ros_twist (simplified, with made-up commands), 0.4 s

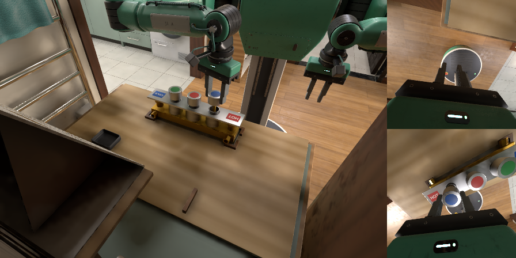R 518 -162 153, 1 0 -100, -46 -89 -1, 44. L 380 141 118, 0 0 -100, -16 -99 0, 26. Camera 1076 -76 560, -69 -19 -70, -27 96 1

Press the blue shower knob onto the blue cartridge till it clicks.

right_twist: {linear: {x: 0.002, y: 0.001, z: -0.022}, angular: {x: 0.00, y: 0.00, z: 0.00}}
right_gripper: {position: 0.033}
left_twist: {linear: {x: 0.000, y: 0.000, z: 0.000}, angular: {x: 0.00, y: 0.00, z: 0.00}}
left_gripper: {position: 0.026}
